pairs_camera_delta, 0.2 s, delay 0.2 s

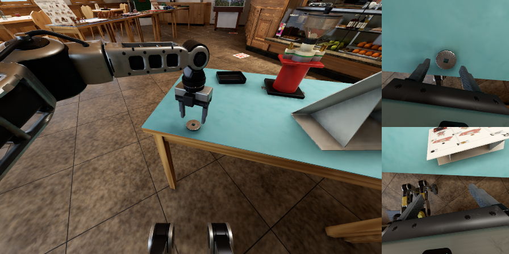R 478 -140 147, 0 70 72, 100 0 0, 110. L 8 -38 475, 0 70 71, 92 28 -27, 72. Base. Head 0 46. Camera 363, 0 -70 -72

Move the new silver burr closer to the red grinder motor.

R: position x=+0 y=+0 z=+0 | L: position x=+0 y=+7 z=+8 rotation rx=+0.2 ry=-0.1 rz=-0.2
